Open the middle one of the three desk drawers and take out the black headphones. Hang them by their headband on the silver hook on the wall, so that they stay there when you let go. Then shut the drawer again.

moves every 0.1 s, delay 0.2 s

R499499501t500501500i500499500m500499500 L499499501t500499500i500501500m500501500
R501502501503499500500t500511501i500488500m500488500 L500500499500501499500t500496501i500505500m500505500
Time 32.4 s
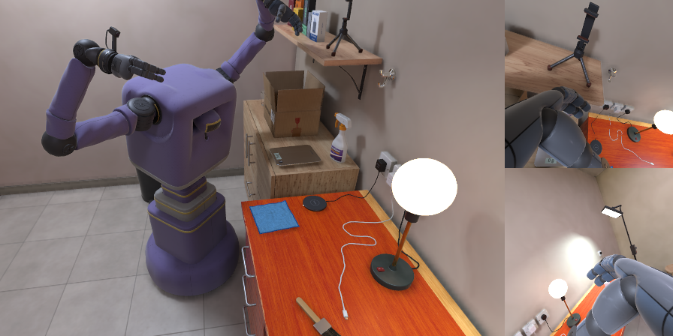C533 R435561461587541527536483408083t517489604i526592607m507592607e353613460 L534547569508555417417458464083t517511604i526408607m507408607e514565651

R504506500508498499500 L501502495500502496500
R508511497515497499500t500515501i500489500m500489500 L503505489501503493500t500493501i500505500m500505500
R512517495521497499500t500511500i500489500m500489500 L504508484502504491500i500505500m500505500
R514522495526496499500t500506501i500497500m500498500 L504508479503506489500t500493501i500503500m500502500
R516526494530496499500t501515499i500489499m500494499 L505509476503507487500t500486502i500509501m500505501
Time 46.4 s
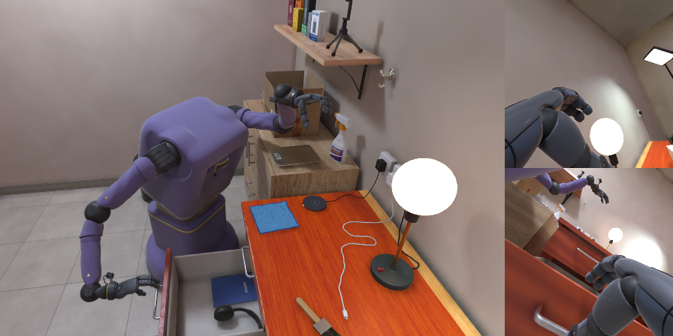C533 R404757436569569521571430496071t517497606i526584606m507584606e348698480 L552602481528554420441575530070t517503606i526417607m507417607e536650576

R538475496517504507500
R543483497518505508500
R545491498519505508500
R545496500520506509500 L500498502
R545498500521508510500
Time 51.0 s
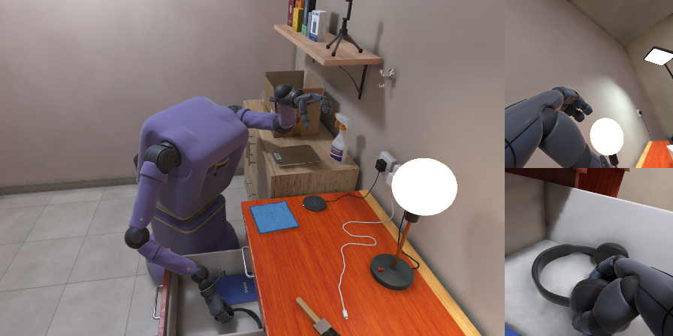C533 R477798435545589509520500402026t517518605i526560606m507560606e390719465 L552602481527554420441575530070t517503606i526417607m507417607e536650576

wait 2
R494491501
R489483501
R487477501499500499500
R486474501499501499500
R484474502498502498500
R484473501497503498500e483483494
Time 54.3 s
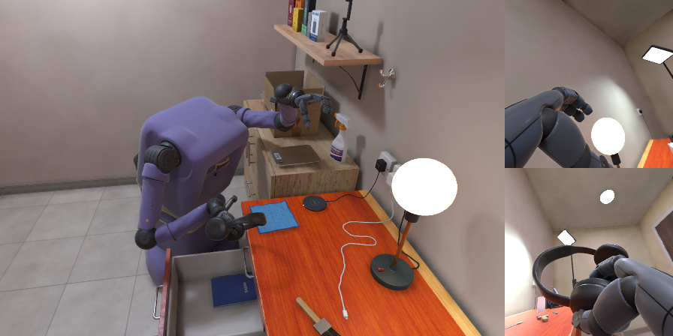C533 R493691451573522435466429438026t517519605i526560606m507560606e404724469 L553603482529555422443576532070t517503606i526417607m507417607e538647579

R538467517496491505500 L504500505505500494500
R537468518497491505500 L505500505505500494500
R538468520497490506500e542486496 L506500505505500494500
R538470521497489506500e541482496 L505500505505500494500
R539470522497489507500e540480499 L505500505505500494500
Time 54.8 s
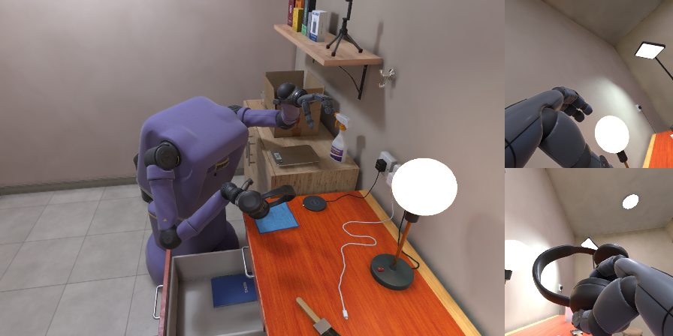C533 R514673460581525446482423438026t517519605i526560606m507560606e428720467 L557603483535558427452578539070t517503606i526417607m507417607e539646581

R538471523498488507500t501529490i500479491e538478501 L504500505504500495500
R538471524498488507500e537476502 L504500504504500495500
R537472525498488508500e535474503 L503500503504500496500
R536473526498488508500e533472505 L502500503503500497500
R535473528497487508500e531472506 L501499503502500497500
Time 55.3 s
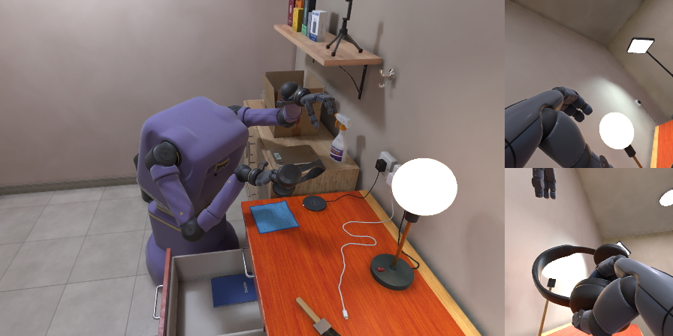C533 R537658473586535463507420440026t517519605i526560606m507560606e450707468 L560605485541561432460579546070t517503606i526417607m507417607e540644584

R534475529497487508500e529471508 L501499502502500498500
R530478527498489507500e525473508 L501499502501500499500
R523481523499491506500e520477508 L500499502500500499500
R516487517499493504500e513484506
R509491510499495502500
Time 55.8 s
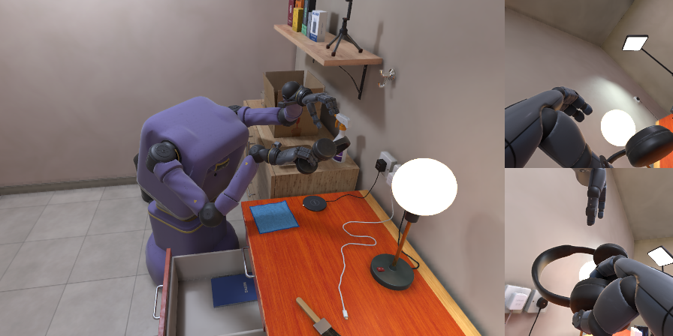C533 R555646488586546481531420448026t517519605i526560606m507560606e465692472 L561605486543561434463579549070t517503606i526417607m507417607e541644584

R503495504 L498498501
hold
hold
hold
hold
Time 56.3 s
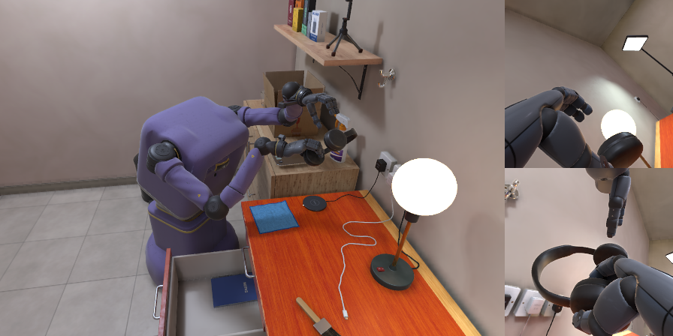C533 R559643492586549486537421451026t517519605i526560606m507560606e467689473 L561605486543561434463579549070t517503606i526417607m507417607e541644584

hold
R498499500 L498498500
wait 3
L502504497t500496500i500504500m500504500
L505509494501500501500
L507514491501500502500t500496500i500504500m500504500
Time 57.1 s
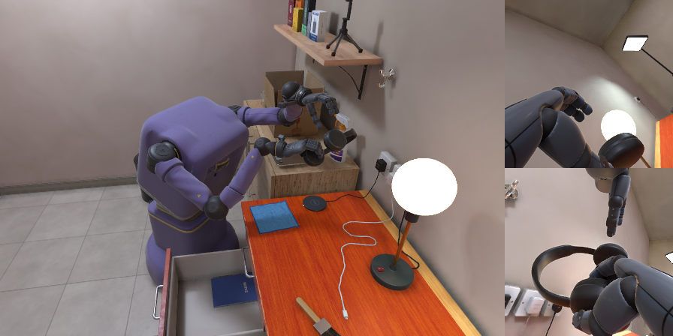C533 R559643491586549486537421451026t517519605i526560606m507560606e467689473 L561606485543561434463579549069t517502606i526418607m507418607e541644584

L508515489t500496500i500505500m500505500
L507514488500500501500t500496500i500505500m500505500
L506512489t500496500i500505500m500505500
L506511490t500496500i500505500m500505500
L507510490t500496500i500505500m500505500
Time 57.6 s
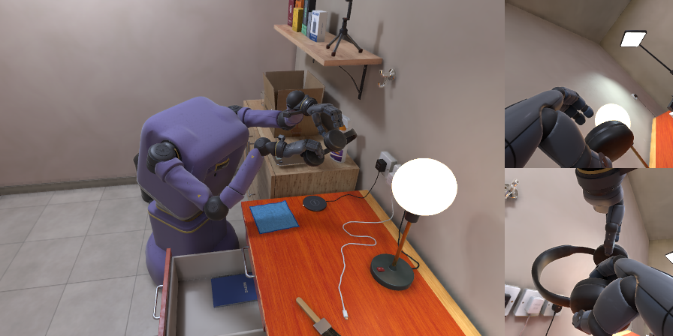C533 R559643491586549486537421451026t517519605i526560606m507560606e467689473 L566614479542563435461577550055t517496606i526425607m507425607e539648581

L506508490t500496500i500505500m500505500
L504506493t500496500i500505500m500505500
L501502497t500496500i500505500m500505500
Lt500496500i500505500m500505500
Lt500496500i500506500m500506500
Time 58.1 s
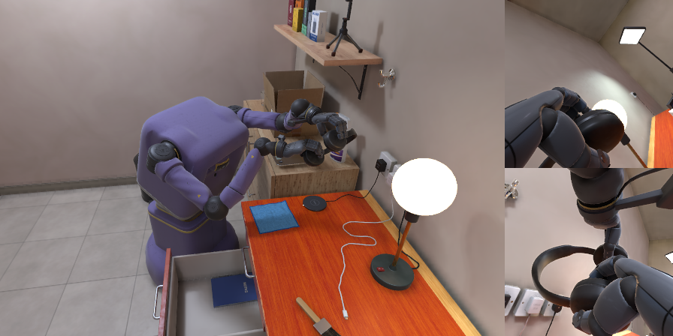C533 R559643491586549486537421451026t517519605i526560606m507560606e467689473 L569618474542563435461577550043t517490606i526432607m507432607e538650578

Lt500496500i500506500m500506500
Rt503529490 L499499501t500496500i500506500m500506500
Lt500496500i500506500m500506500
Lt500501500i500503500m500506500
Lt500498499m500501499
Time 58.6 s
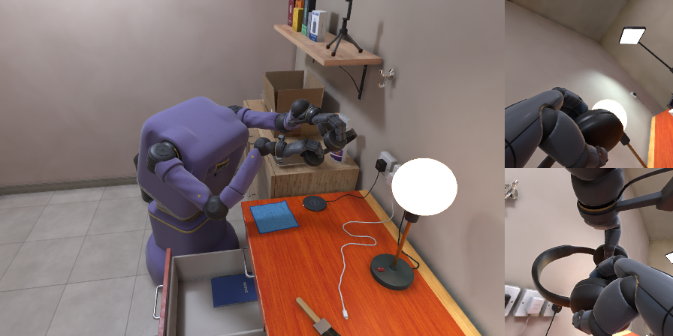C533 R559643491586549486537421451026t517519605i526560606m507560606e467689473 L569618474542563435461578550031t517487606i526440607m507440607e538650578

Lt501487498i500508497m500504498
Lt502475494i500515494m500508497
Lt502469491i500520491m500511496
hold
Lt503469491i500521491m500512496
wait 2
Rt501515496i500489496m500494498
R498497501t501500500i500499500m500499500
Rt500498500i500502500m500502500
R497497501t500497500i500505500m500505500
R495496501t500491500i500511500m500511500e499497496
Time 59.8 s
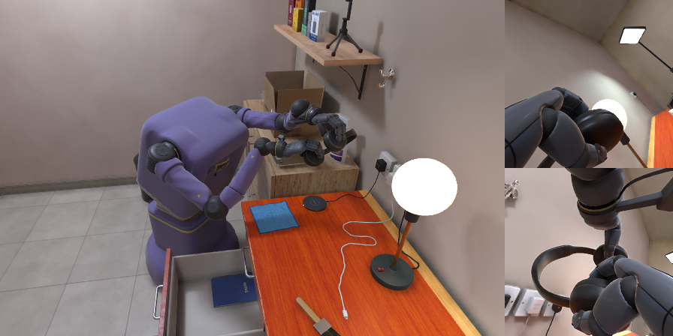C533 R559643491586549486537421451029t517516605i526560607m507560607e467689473 L569618474542563435461577550027t517484606i526442607m507442607e538650578

R493495501t500490500i500510500m500510500e497494493
R487494503500501499500t500493500e495493491
R481491505499501497500t500498500e494497491
R477492503498501496500t500501500
R474495499499500495500t500502500e489514494
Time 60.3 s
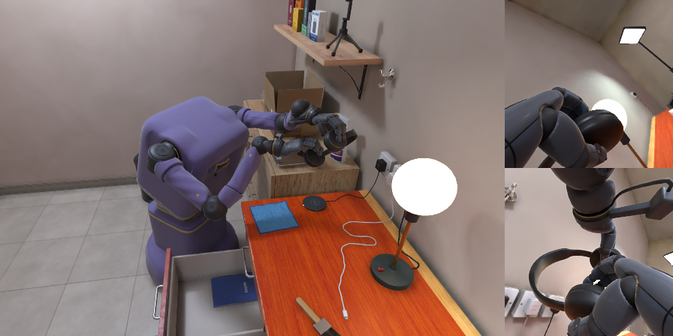C533 R554641492587548485535420451049t517507606i526572607m507572607e465686469 L569618474542563435461578550027t517485606i526442607m507442607e538650578

R469501489499496494500
R466509479499493493500 L498498502
R464517471500491492500 L500497504502500499500
R462522468500490492500 L502496508505499497500
R461525469500490493500e426523477 L504494513508498494500
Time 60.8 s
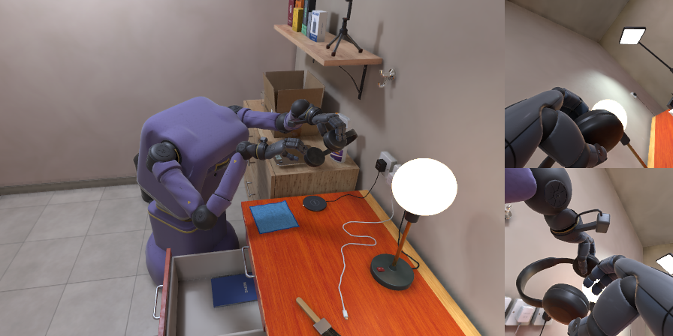C533 R539642486592537490529416455048t517508606i526572607m507572607e447698459 L569618474542563435461578550027t517485606i526442607m507442607e538650578

R461526470500490493500e424517483 L506493518510498492500
R462527471500491494500e426513492 L508493521512498490500
R463528472499492496500 L509492521514498490500
R463529473499493497500 L510492522514498490500
R464530475499494498500 L510493522514498490500e502486511
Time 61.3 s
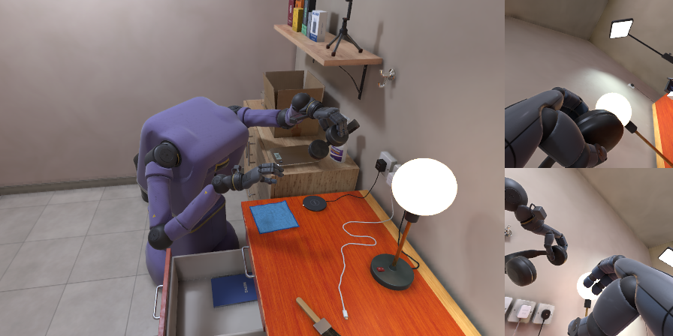C533 R518657469597525507526412460048t517508606i526572607m507572607e406707452 L573616483553567448470572562027t517485606i526442607m507442607e540644583

R464532475499495499500 L512494521514497490500e501486511
R463532476500496500500 L512493521514497489500
R463533476500498502500 L513494520514498490500
R463532477499499503500 L513493520513498490500
R462533479499499503500 L514494519513497490500
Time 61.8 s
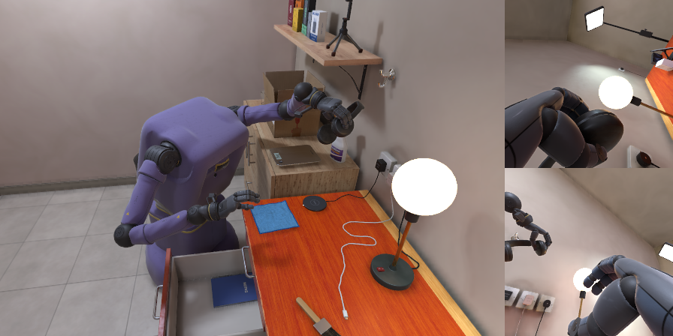C533 R497674455596524516528411464048t517508606i526572607m507572607e377710462 L580613494569566469480558579027t517485606i526442607m507442607e541637589

R463533480499500504500 L514495518514497490500
R463534480499501506500 L515495518514498489500
R463533482499501506500 L516495519514498489500
R462534483499501506500 L517496518514497490500
R463534484498501507500 L517496517513497490500
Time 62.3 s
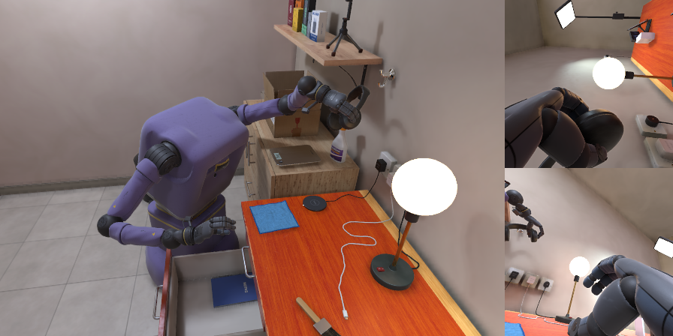C533 R476693443593532516536413466048t517508606i526572607m507572607e360708474 L589611504582556488486539591027t517485606i526442607m507442607e541633593

R463535486498502507500e486497516 L517496516513498489500
R463535487499502507500 L518497517514498489500
R461536488499502506500 L518497517514497490500
R462535490499501506500 L518497516513497490500
R462535492499501506500 L515497514512498491500
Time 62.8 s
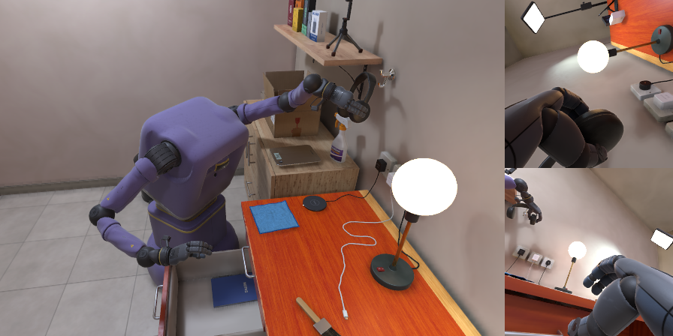C533 R455714434589544512545417467048t517508606i526572607m507572607e351705483 L599609513592539505487517598027t517485606i526442607m507442607e541631595

R461536494499501506500 L513497512510498492500
R461536496499500505500 L509497509507499495500
R461536497499500504500 L506498506504499497500
R461537500500500503500
R462536503500499503500 L499499502
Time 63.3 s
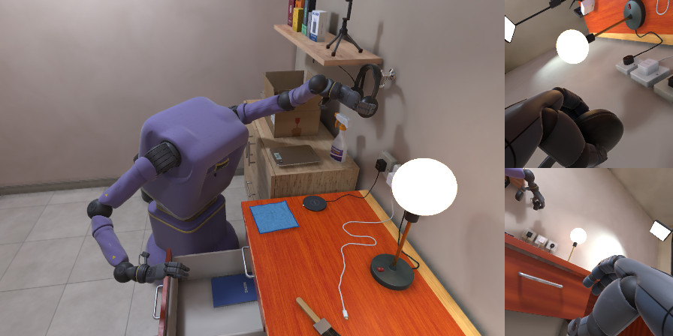C533 R434735430584553510553422467048t517508606i526572607m507572607e348706489 L607608519596525514485501599027t517485606i526442607m507442607e541630596

R462535506500498503500
R462534508
R466531510500499502500
R472526511
R480517508500499501500
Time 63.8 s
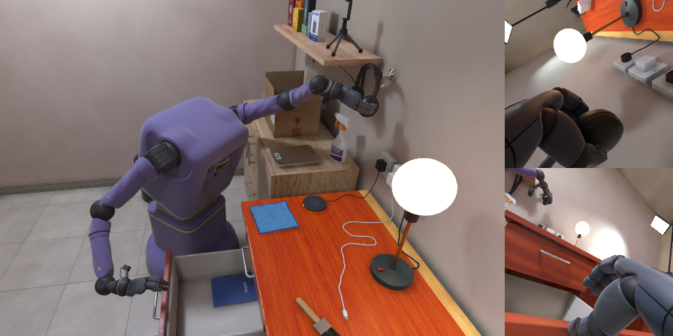C533 R412756432582556511557424468048t517508606i526572607m507572607e350709490 L607608519596524514485501599027t517485606i526442607m507442607e541630596

R487510505
R494503502
hold
hold
hold
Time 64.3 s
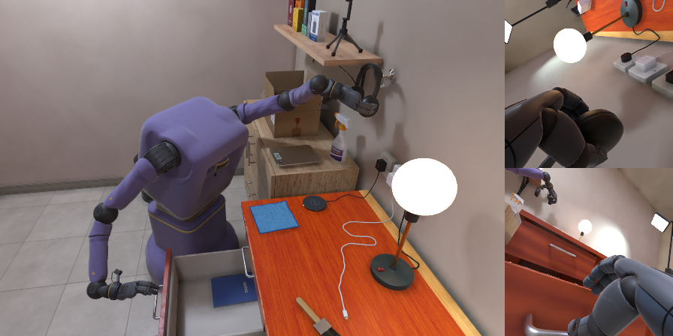C533 R405763435581557512558425468048t517508606i526572607m507572607e352711490 L607608519596524514485501599027t517485606i526442607m507442607e541630596

hold
L500499503
R501498501
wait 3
Rt500505500i500495500m500495500 L507499504501499499500t502469490
L516499506502498498500
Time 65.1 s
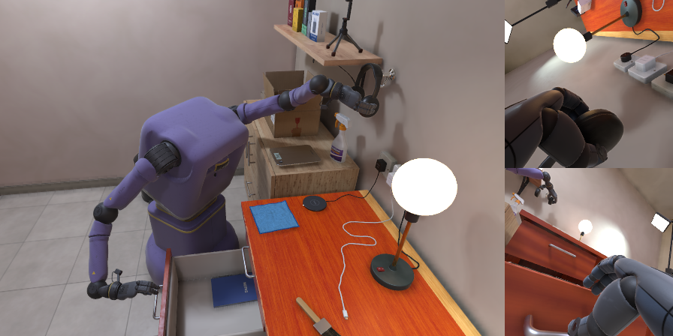C533 R405763435581557512558425468048t517508606i526572607m507572607e352711490 L608608519596524514485501599027t517485606i526442607m507442607e542630596

Rt500505500i500495500m500495500 L520500506502498498500
Rt500504500i500495500m500495500 L520500505502498498500
Rt500504500i500495500m500495500 L518500505501499498500
Rt500504500i500495500m500495500 L517500505500499498500
Rt500504500i500495500m500495500 L513502505500500498500
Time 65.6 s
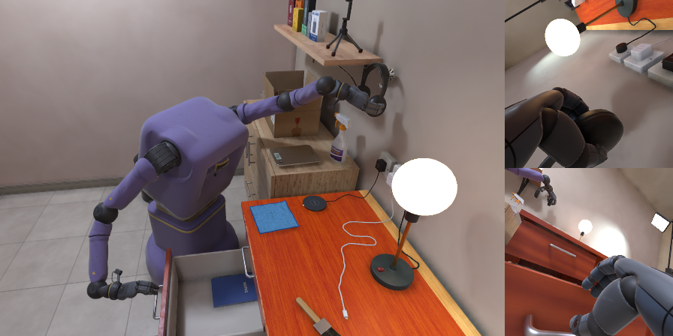C533 R405763435581557512558425468036t517514606i526565607m507565607e352711490 L617608521596520518482498598027t517485606i526442607m507442607e540631592

Rt500504500i500495500m500495500 L509504504501500498500
Rt500504500i500495500m500495500 L505505503
Rt500504500i500495500m500495500 L501506502500500499500
Rt499504500i500495500m500495500 L500506502
Rt499505500i500495500m500495500 L500506503500500499500
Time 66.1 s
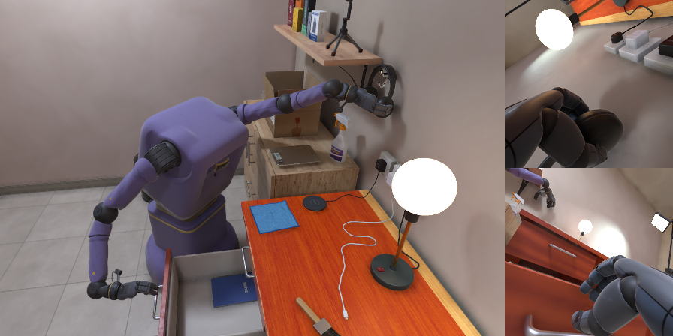C533 R405763435581557512558425468023t517520606i526558607m507558607e352711490 L623611522597517519481498598027t517485606i526442607m507442607e540633592

Rt500505500i500495500m500495500
Rt500505500i500495500m500495500 L499501502
Rt500505500i500495500m500495500
Rt500505500i500495500m500495500
Rt500505500i500495500m500495500
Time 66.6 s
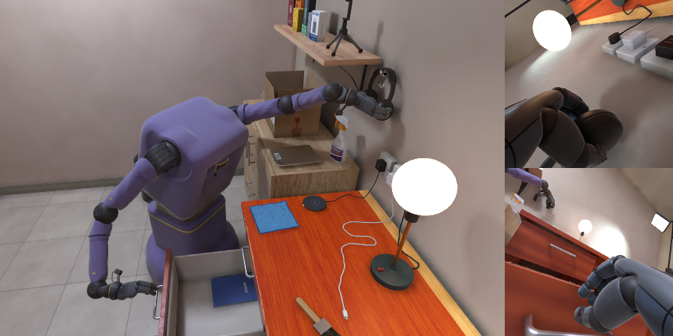C533 R405763435581557512558425468009t517526606i526550607m507550607e352711490 L623613522597516519481499598027t517485606i526442607m507442607e542634593

Rt500505500i500496500m500496500 Lt501476494i500516494m500509497
Rt500505500 L498499502t500492499i500505498m500503499
Rt500505500 Lt500501500i500499500m500499500
Rt500507498i500495498m500497499 L498499503t500503500i500497500m500497500
Rt502516493i500489494m500494497 L497499504t500504499i500495500m500495500
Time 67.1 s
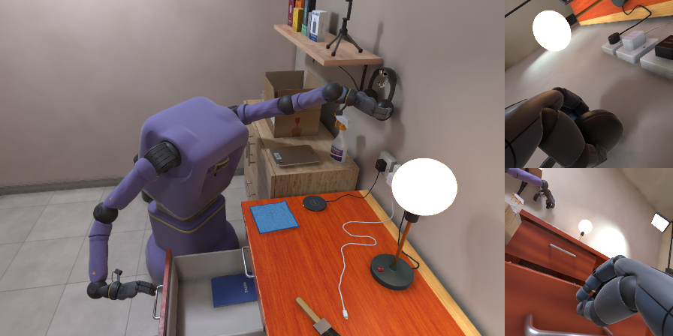C533 R405763435581557512558425468000t517533606i526544607m507544607e352711490 L623613522597516518481499598029t517486606i526442607m507442607e542634593

Rt502517493i500489494m500494497 L497499504t500513499i500482500m500484500e500499504
R501499501t501509496i500494496m500497498 L497498503t500513500i500481500m500482500
R508502502t500502499i500498499m500499500 L495497503t500509500i500486500
R517504504t500500499i500499499m500501500 L492497502t500502500
R521504505e507509503 L487496501
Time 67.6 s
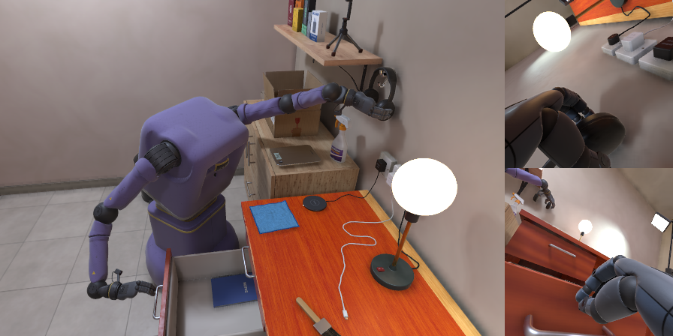C533 R405764435581557512558425468000t517536605i526543606m507543606e352712490 L622613523597516519481499598058t517498606i526425607m507425607e543633595

R521504504i500499499e508509503 L480495499
R517502504e506507501 L476494496
R518502504i500501501 L474494494
R518501504 L473492490
R517500504 L473488485
